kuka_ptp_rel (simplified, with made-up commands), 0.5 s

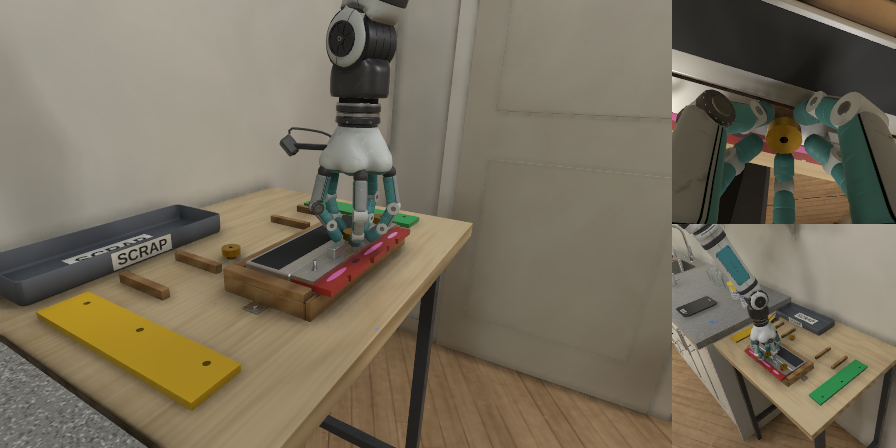R joints 31 48 110 1 22 114, 469 -245 65, 0 1 -100, -83 -56 0, 36, tips 0 -26 146, 25 -8 146, 15 21 146, -15 21 146, -25 -9 146. Torso joints 882. Base. Camera 396 293 258, 17 -93 -32, -98 -19 3

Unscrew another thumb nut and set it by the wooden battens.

PTP_REL {A1 -0.21, A2 -0.02, A3 0.00, A4 -0.73, A5 0.04, A6 48.98}
GRIP(25.0)
SET_thumb({thumb_x 0.0, thumb_y 6.5, thumb_z 0.0})
SET_index({index_x -4.2, index_y 1.3, index_z -0.1})
SET_middle({middle_x -3.3, middle_y -5.2, middle_z 0.0})
SET_ring({ring_x 3.4, ring_y -5.1, ring_z -0.1})
SET_little({little_x 3.4, little_y 1.7, little_z 0.1})
